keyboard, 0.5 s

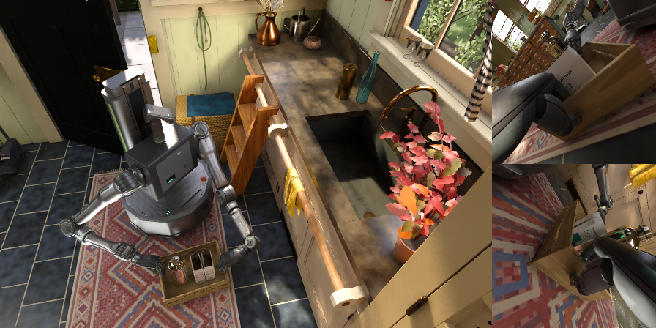R -485 1728 757, 26 89 -37, 96 -18 23, 5, tips 17 56 143, 24 76 152, 4 80 153, -15 85 146, -32 90 130. L -105 1727 794, -26 94 -22, 90 32 30, 4, tips 19 -44 146, 27 -66 150, 4 -67 151, -16 -68 148, -31 -74 133. Camera 1798, 1 73 69, 100 -1 0

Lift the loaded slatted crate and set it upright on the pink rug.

R> d16 r3 w2 q6 z4 thumb -3 -13 5 index 0 23 7 middle -1 20 6 ring 0 7 1 little 1 4 0 L> a13 r4 s2 e2 z4 thumb -1 18 6 index 4 -16 5 middle -1 -12 4 ring -1 -11 3 little 0 -10 1
